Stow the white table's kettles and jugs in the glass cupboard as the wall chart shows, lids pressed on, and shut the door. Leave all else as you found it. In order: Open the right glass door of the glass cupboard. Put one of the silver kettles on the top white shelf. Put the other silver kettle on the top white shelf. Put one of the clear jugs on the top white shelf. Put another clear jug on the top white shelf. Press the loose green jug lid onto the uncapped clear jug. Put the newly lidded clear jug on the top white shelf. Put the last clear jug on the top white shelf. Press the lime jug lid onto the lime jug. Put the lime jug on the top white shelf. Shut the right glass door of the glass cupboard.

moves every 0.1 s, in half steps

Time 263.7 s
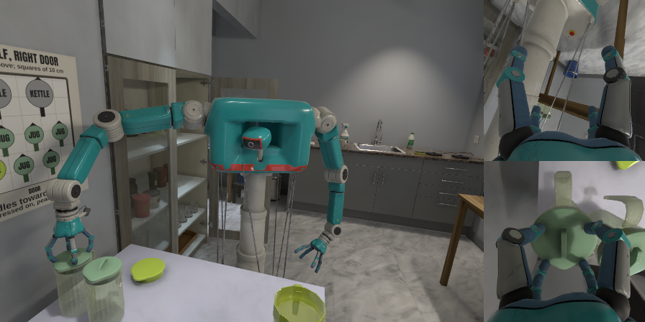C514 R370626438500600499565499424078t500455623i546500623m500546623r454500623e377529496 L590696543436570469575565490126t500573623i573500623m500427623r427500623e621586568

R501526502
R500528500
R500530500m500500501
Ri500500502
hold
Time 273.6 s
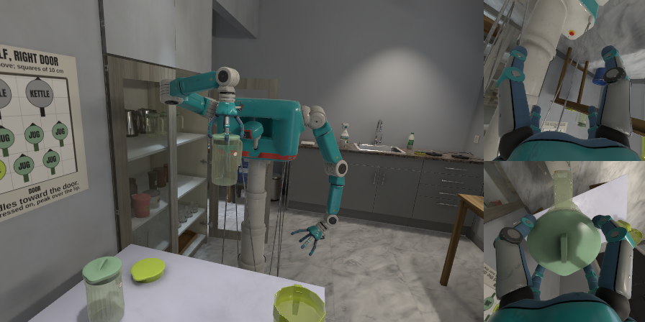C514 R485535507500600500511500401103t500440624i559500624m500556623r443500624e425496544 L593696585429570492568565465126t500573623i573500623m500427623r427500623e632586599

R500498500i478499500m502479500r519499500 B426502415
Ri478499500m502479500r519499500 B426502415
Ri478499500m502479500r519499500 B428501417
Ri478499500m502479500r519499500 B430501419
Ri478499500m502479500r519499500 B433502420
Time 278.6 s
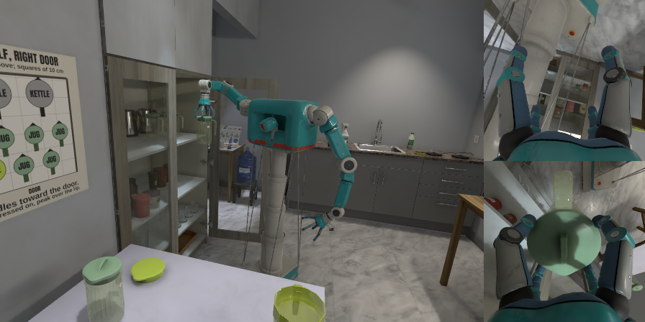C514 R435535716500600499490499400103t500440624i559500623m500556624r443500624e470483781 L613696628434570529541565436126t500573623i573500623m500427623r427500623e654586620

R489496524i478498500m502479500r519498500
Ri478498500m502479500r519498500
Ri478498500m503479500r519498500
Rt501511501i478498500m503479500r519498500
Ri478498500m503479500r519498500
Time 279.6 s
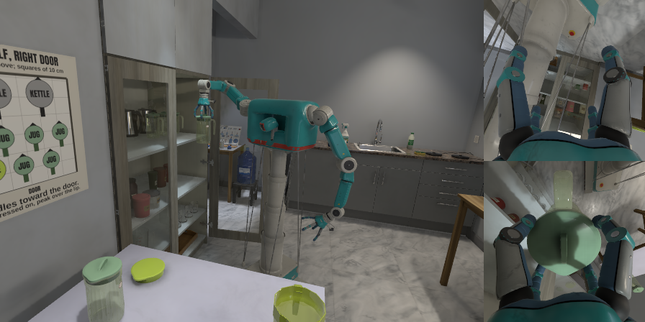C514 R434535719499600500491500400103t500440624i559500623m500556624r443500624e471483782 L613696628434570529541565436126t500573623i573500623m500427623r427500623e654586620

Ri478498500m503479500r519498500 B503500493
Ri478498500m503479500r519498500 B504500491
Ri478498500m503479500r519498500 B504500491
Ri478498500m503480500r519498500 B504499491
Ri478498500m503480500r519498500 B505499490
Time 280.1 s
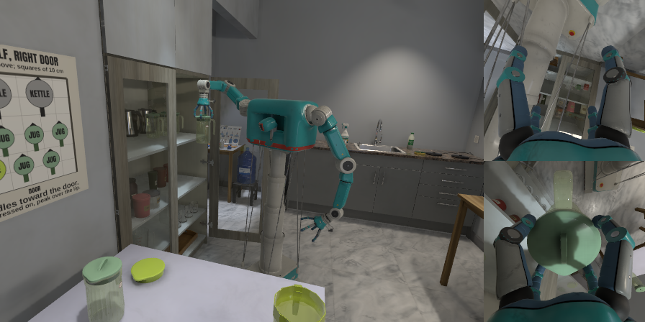C514 R433535720500600500489500401103t500440624i559500623m500556624r443500624e473483782 L610696625435570530539565435126t500573623i573500623m500427623r427500623e651586616

Ri478498500m503479500r519498500 B506499490
Ri478498500m503479500r519498500 B507499490
Ri478498500m503480500r519498500 B507499490
Ri478498500m503480500r519498500 B508499489
Ri478498500m503480500r519498500 B508499489
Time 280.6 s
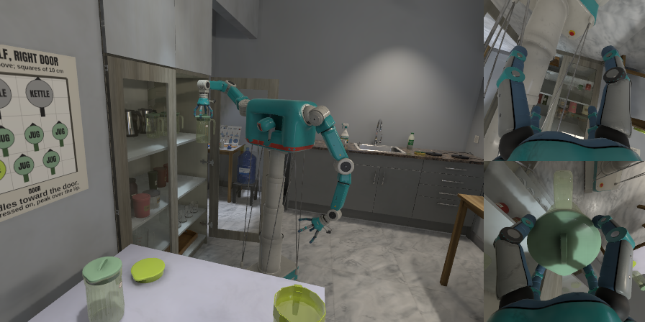C514 R432535723500600500485500401103t500440624i559500623m500556624r443500624e474483783 L606696620436570533537565433126t500573623i573500623m500427623r427500623e646586610

Ri478498500m503480500r519498500 B508499488
Ri478498500m503480500r519498500 B509498487
Ri478498500m503480500r519498500 B510498486
Ri478497500m503480500r519497500 B510498487
Ri478497500m503480500r519497500 B509498487
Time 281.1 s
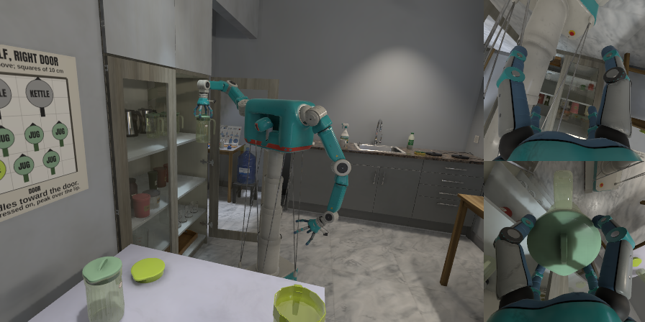C514 R431535727500600500480500402103t500440624i559500623m500556624r443500624e476483784 L599696615438570536533565432126t500573623i573500623m500427623r427500623e639586603

Ri478497500m503480500r519497500 B510498486
Ri478497500m503480500r519497500 B510498485
Ri478497500m503480500r519497500 B511497486
Ri478497500m503480500r519497500 B511497486
Ri478497500m503480500r519497500 B511497487
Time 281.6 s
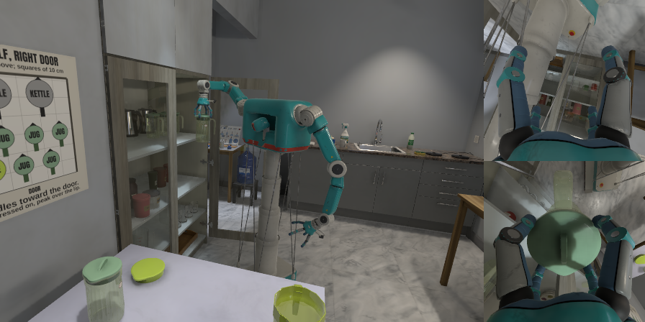C514 R431535731499600500474500403103t500440624i559500623m500556624r443500624e479483786 L592696609440570540529565430126t500573623i573500623m500427623r427500623e630586594

Ri478497500m503480500r519497500 B511497487
Ri478497500m503480500r519497500 B511497486
Ri478497500m503480500r518497500 B511497485
R500498500i478497500m503480500r518497500 B511496484
Ri478497500m503480500r518497500 B512496484
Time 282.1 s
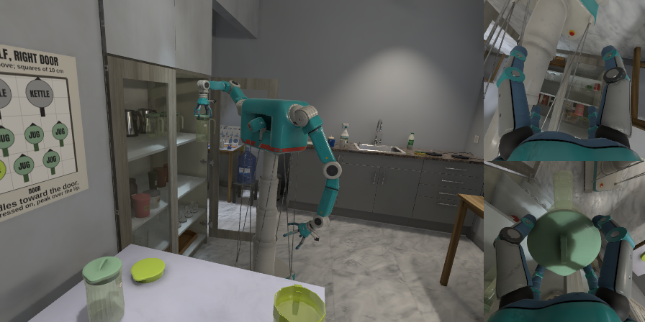C514 R430535734499600500469500405103t500440624i559500623m500556624r443500624e482483787 L584696604443570543525565428126t500573623i573500623m500427623r427500623e621586586

Ri478497500m503480500r519497500 B512496485
Ri478497500m503480500r519497500 B512496487
Ri478497500m503480500r518497500 B512496487
Ri478497500m503480500r518497500 B512496487
Ri478497500m503480500r518497500 B511496488
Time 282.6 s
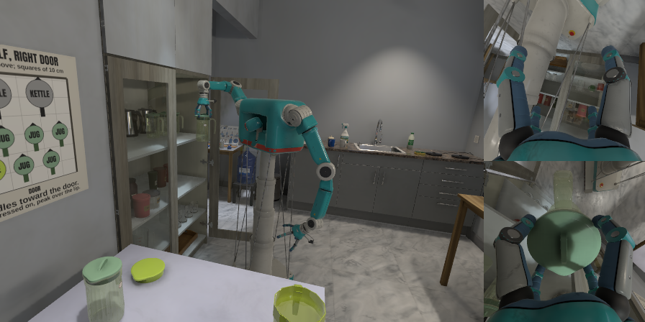C514 R430535738500600500462500407103t500440624i559500623m500556624r443500624e484483787 L575696598446570547520565427126t500573623i573500623m500427623r427500623e611586579

Ri478497500m503480500r518497500 B510496488
Ri478497500m503480500r518497500 B510495488
Ri478497500m503480500r518497500 B510495488
Ri478497500m503480500r518497500 B510495490
Ri478497500m503480500r518497500 B509495491
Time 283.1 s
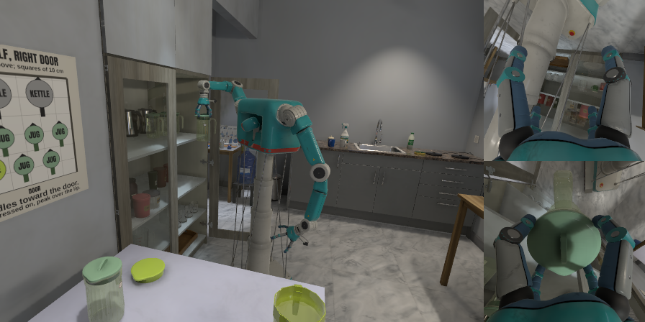C514 R429535742499600500457500410103t500440624i559500623m500556624r443500624e486483788 L566696594449570550516565426126t500573623i573500623m500427623r427500623e602586573

Ri478497500m503480500r518497500 B508495491
Ri478497500m503480500r518497500 B508495490
Ri478497500m503480500r518497500 B507494490
Ri478497500m503480500r518497500 B506494491
Ri478497500m503480500r518497500 B506494491
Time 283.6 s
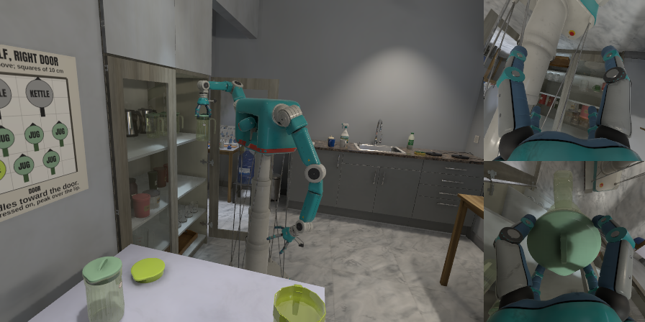C514 R429535744500600500454500411103t500440624i559500623m500556624r443500624e488483788 L560696591451570552513565425126t500573623i573500623m500427623r427500623e595586568

Ri478497500m503480500r518497500 B506493492
Ri478497500m503480500r518497500 B505493493
Ri478497500m503480500r518497500 B504493494
Ri478497500m503480500r518497500 B503493494
Ri478497500m503480500r518497500 B503493494
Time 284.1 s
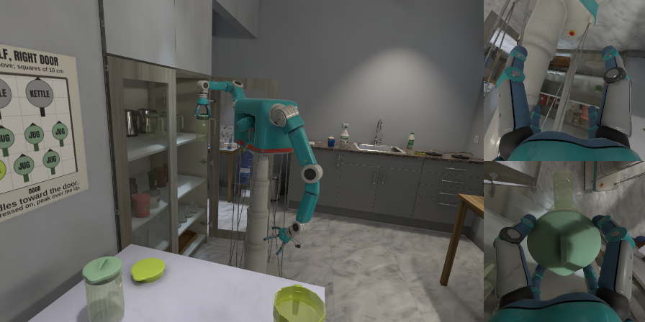C514 R428535745500600500452500412103t500440624i559500623m500556624r443500624e488483787 L556696589452570553512565425126t500573623i573500623m500427623r427500623e590586566

Ri478497500m503480500r518497500 B502493494
Ri478497500m503480500r518497500 B501492496
Rt501512501i478497500m503480500r518497500
Ri478497500m503480500r518497500 B500492496
Ri478497500m503480500r518497500 B504492490
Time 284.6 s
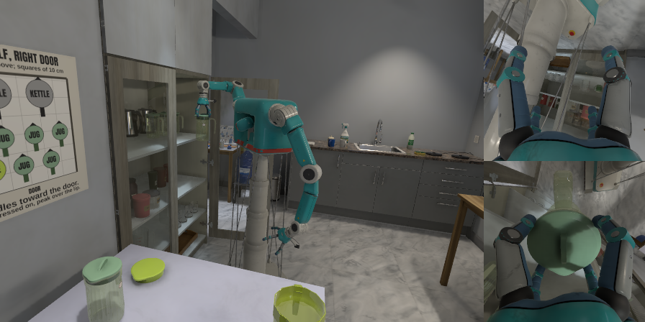C514 R428535746500600500451500413103t500440624i559500623m500556624r443500624e489483787 L554696588452570553511565425126t500573623i573500623m500427623r427500623e589586565

Ri478497500m503480500r518497500 B511492480
Ri478497500m503480500r518497500 B520492473
Ri478497500m503480500r518497500 B529493469
R496498501i478497500m503480500r518497500 B536495463
Ri478497500m503480500r518497500 B541496455
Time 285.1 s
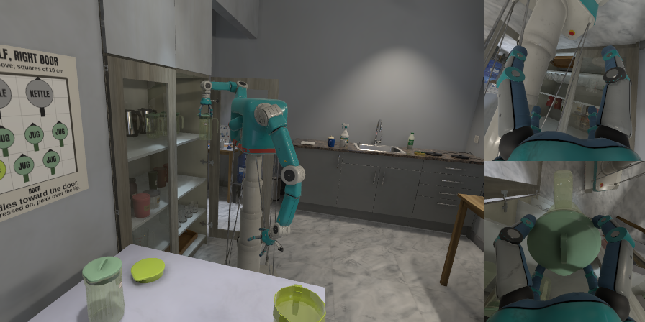C514 R431535759500600500438500422103t500440624i559500623m500556624r443500624e497483790 L531696583461570560499565424126t500573623i573500623m500427623r427500623e561586554

Ri478497500m503480500r518497500 B545496444
Ri478497500m503480500r518497500 L498498501 B547495438
Ri478497500m503480500r518497500 B547496436
R501498502i478497500m503480500r518497500 B544496440
R503496498i478497500m503480500r518497500 L502498499 B540496446
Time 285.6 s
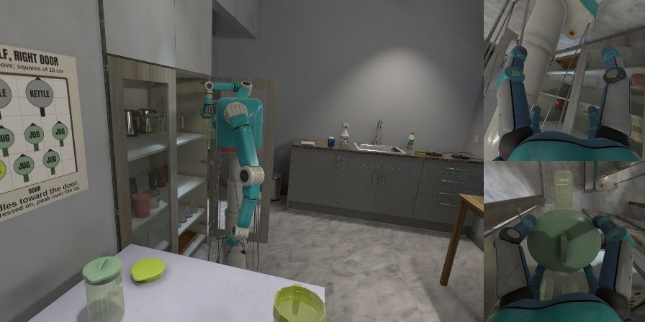C514 R435535773500600500422500438103t500440624i559500623m500556624r443500624e508483788 L492696580476570567482565426126t500573623i573500623m500427623r427500623e509586544

Ri478497500m503480500r518497500 B535494457
Ri478497500m503480500r518497500 B528494472
Ri478497500m503480500r518497500 B519494485
R500496497i478497500m503480500r518497500 L504498499 B509493500
Ri478497500m503480500r518497500
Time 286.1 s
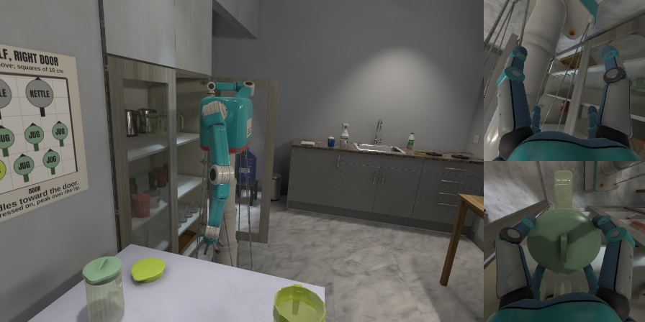C514 R439535782500600500412500452103t500440624i559500623m500556624r443500624e512483785 L463696582488570570470565430126t500573623i573500623m500427623r427500623e481586544

Ri478497500m503480500r518497500
Ri478497500m503480500r518497500
Ri478497500m503480500r518497500
R497498500i478497500m503480500r518497500
Ri478497500m503480500r518497500
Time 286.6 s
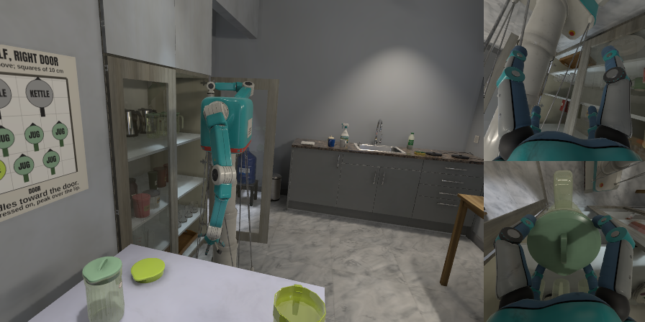C514 R438535781500600500413500451103t500440624i559500623m500556624r443500624e511483786 L465696582486570570471565430126t500573623i573500623m500427623r427500623e482586544

Ri478497500m503480500r518497500
Ri478497500m503480500r518497500
Ri478497500m503480500r518497500
Ri478497500m503480500r518497500
R491498511i478497500m503480500r518497500 B500500500
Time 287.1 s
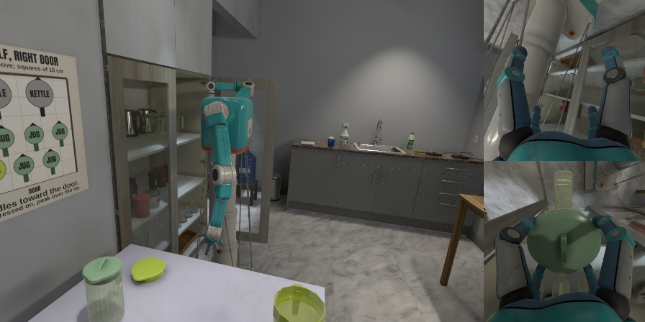C514 R438535781500600500413500451103t500440624i559500623m500556624r443500624e511483786 L465696582486570570471565430126t500573623i573500623m500427623r427500623e482586544

R475496529i478497500m503480500r518497500
R458498548t501512501i478497500m503480500r518497500
R444498566500502500500t501512501i478497500m503480500r518497500
R437498576t501512501i478497500m503480500r518497500
R433496580t501512501i478497500m503480500r518497500
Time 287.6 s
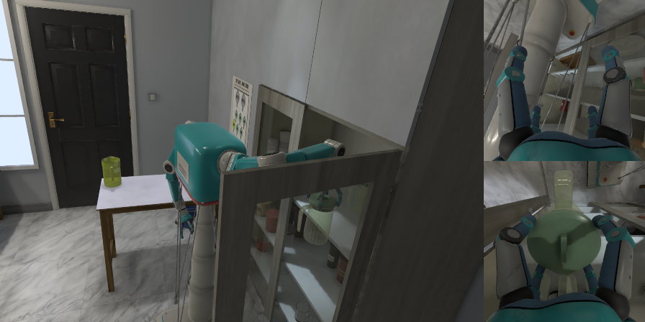C523 R596649519500600500542500591103t500440624i559500623m500556624r443500624e538601479 L443810669552570451483565574126t500573623i573500623m500427623r427500623e406700690

R604498478t501512501i478497500m503480500r518497500
R605498482500502500500t501512501i478497500m503480500r518497500
R600498491t501512501i478497500m503480500r518497500
R593498502t501512501i478497500m503480500r518497500
R588498512t501512501i478497500m503480500r518497500
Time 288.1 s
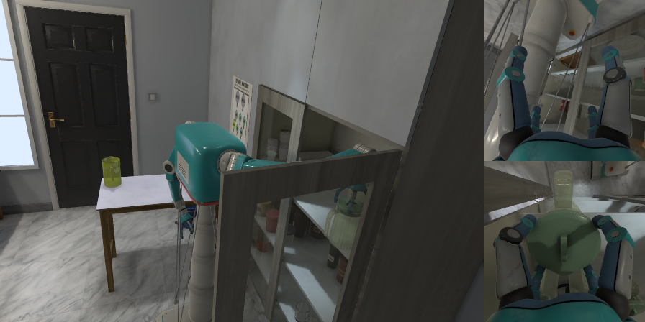C523 R623649515499600500543500590103t500440624i559500623m500556624r443500624e560612488 L443810669552570451483565574126t500573623i573500623m500427623r427500623e406700690

R586498521t501512501i478497500m503480500r518497500
R582500525t501512501i478497500m503480500r518497500e569514577
R580500527t501512501i478497500m503480500r518497500e564504588
R570500525t501512501i478497500m503480500r518497500
R553502519t501512501i478497500m503480500r518497500
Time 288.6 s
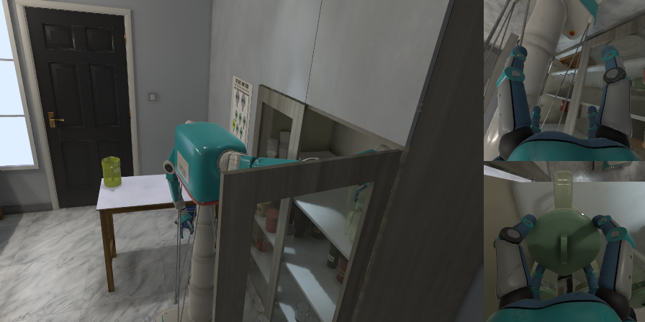C523 R647650521499600500543500590103t500440624i559500623m500556624r443500624e578616510 L443810669552570451483565574126t500573623i573500623m500427623r427500623e407700690

R534506512t501512501i478497500m503480500r518497500
R517510504t501512501i478497500m503480500r518497500
R504514499t501512501i478497500m503480500r518497500
R500516498t501512501i478497500m503480500r518497500
R498512498t501512501i478497500m503480500r518497500
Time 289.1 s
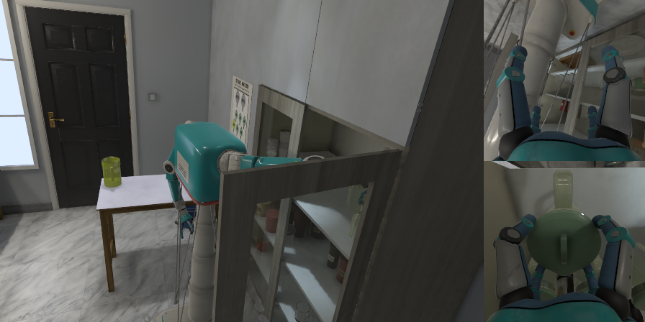C523 R652654523500600500543500590103t500440624i559500623m500556624r443500623e581617517 L443810669552570451483565574126t500573623i573500623m500427623r427500623e407700690

Rt501512501i478497500m503480500r518497500
Ri478497500m503480500r518497500
Ri478497500m503480500r519497500
Ri478497500m503480500r519497500
R500498500500500500500i478497500m503480500r518497500
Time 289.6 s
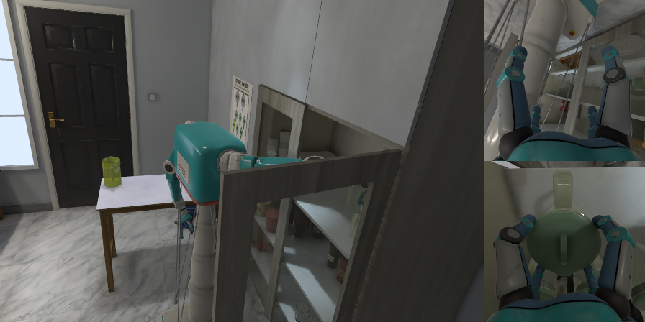C523 R652654523500600500543500590103t500440624i558500623m500556624r443500623e581617516 L443810669552570451483565574126t500573623i573500623m500427623r427500623e407700690

Ri478497500m503480500r518497500
Ri479497500m503480499r518497500
Rt501512501i479497500m503480499r518497500
Rt501512501i478497500m503480499r518497500
R500496500i478497500m503480500r518497500
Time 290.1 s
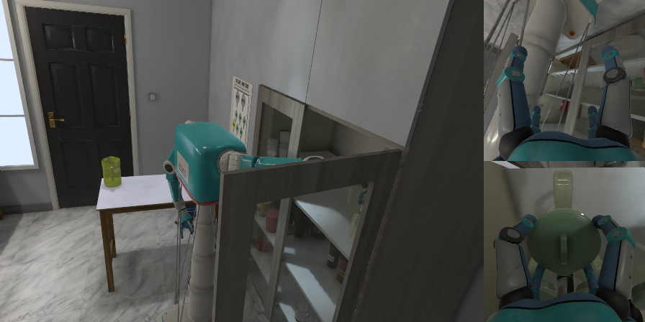C523 R652654523500600500543500590103t500440624i559500623m500556623r443500623e581617516 L443810669552570451483565574126t500573623i573500623m500427623r427500623e407700690

Ri478497500m503480500r518497500
Ri478497500m503480500r518497500
Ri478497500m503480500r518497500
R498498498t501509501i482498501m502484501r515498501
Rt500503501i493499501m501494501r506499501
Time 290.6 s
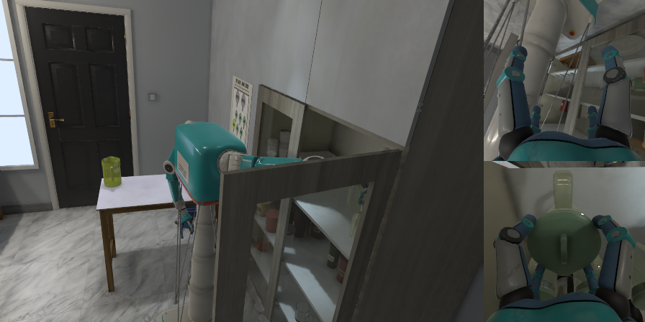C523 R652654523500600500543500590103t500440624i559500623m500556623r443500623e581617516 L443810669552570451483565574126t500573623i573500623m500427623r427500623e407700690

Rt500499500i501500500m500501500r499500500
R500498500t500498500i502500500m500502500r498500500
Rt500497500i503500500m500503500r497500500
Rt500496500i504500500m500504500r496500500
Rt500492499i509500500m500510500r490500500
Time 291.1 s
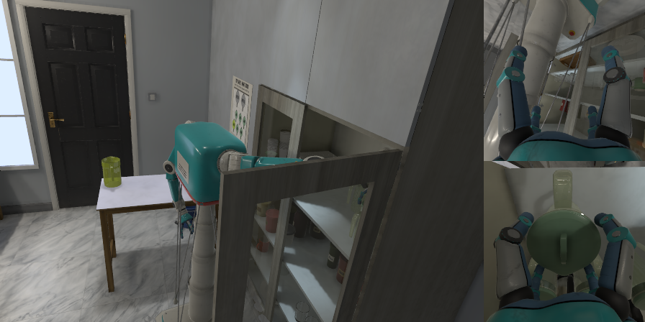C523 R652654523500600500543500590112t500435624i563500623m500561623r438500623e581617516 L443810669552570451483565574126t500573623i573500623m500427623r427500623e407700690

Rt500494499i507500500
Ri505500500m500507500
hold
Rm500501500
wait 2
R498494498503500494500
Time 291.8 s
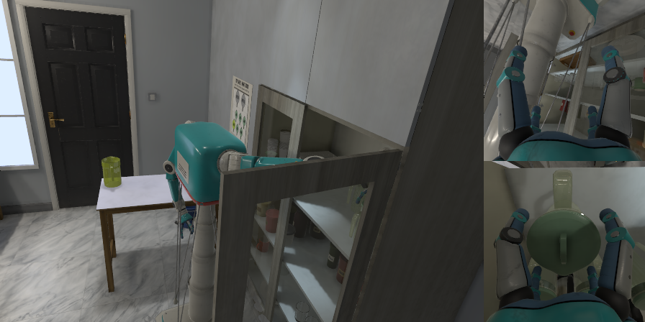C523 R652654523501600500543499590126t500430623i570500623m500570623r430500623e581617516 L443810669552570451483565574126t500573623i573500623m500427623r427500623e407700690

R496490499504500487500
R491484495506500483500
R485478494506500483500
R464480489504500487500
R439486480505500489500
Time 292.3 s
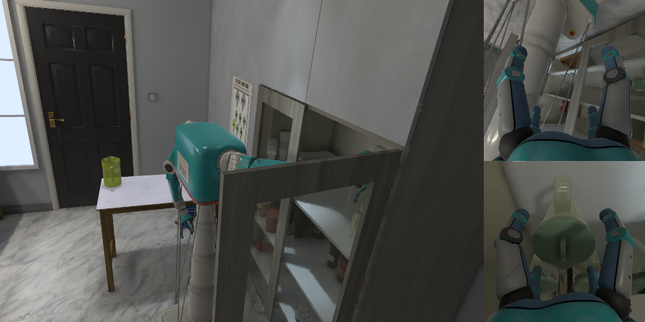C523 R647650521514599504542490590126t500430623i570500623m500570623r430500623e573617502 L443810669552570451483565574126t500573623i573500623m500427623r427500623e407700690

R417492471503500492500
R403492469503500494500
R396494478
R395496488
R397498498
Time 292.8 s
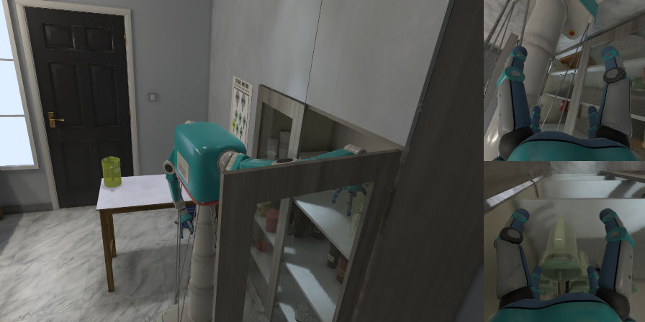C523 R621649515519598506542486590126t500430623i570500623m500570623r430500623e548606482 L443810669552570451483565574126t500573623i573500623m500427623r427500623e407700690

R395498502501500504500
R396498506499500506500
R396498508499498506500e418462491
R402498507499498506500
R410498506499500504500
